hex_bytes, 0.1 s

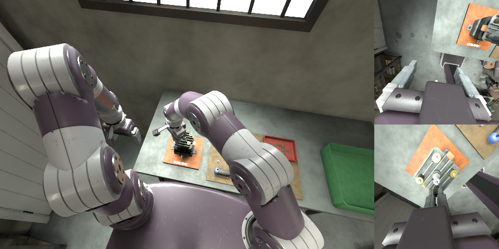R -50 748 405, 0 100 0, 61 0 -79, 9. L -250 638 348, 0 100 -1, 98 0 -20, 94. Base. Camera 1722, 0 84 55, 100 0 0

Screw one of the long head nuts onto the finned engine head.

80B8058017FB7F2458FFD800800800800800800000800800800
